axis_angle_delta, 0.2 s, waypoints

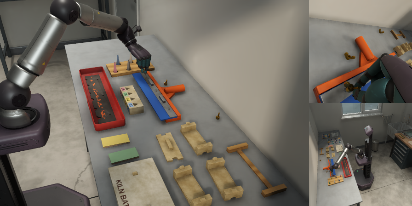R 611 207 911, 3 -8 -100, 59 -80 8, 0, tips 15 39 124, 17 53 126, 7 45 63, -10 42 56, -22 42 51. Base. Camera 250 -1001 1578, 27 78 -56, 95 -32 1

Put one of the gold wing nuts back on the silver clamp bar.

position: -0.2 0.0 -0.2; rotation: -0.35 -0.94 0.00 1.0; thumb: 0.2 1.0 -0.3; index: 0.2 -1.2 -0.5; middle: 0.0 0.0 0.0; ring: 0.0 0.0 0.0; little: 0.1 -0.1 0.0
base: 0.0 0.0 0.0
